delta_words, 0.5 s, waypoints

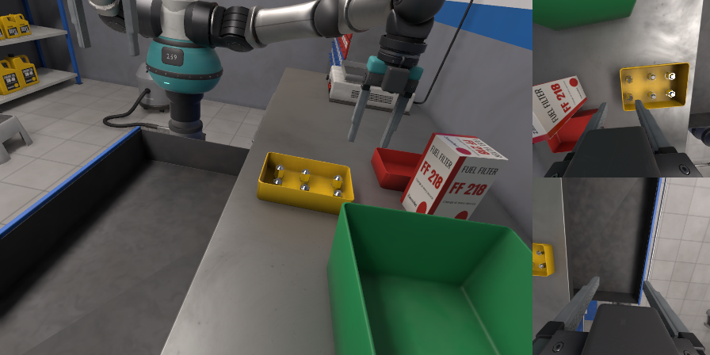R -261 126 551, 0 100 0, -99 0 16, 80. L 222 222 498, -1 100 0, -99 -1 16, 50. Camera 533, 7 56 83, 99 -12 0

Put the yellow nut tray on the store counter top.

done
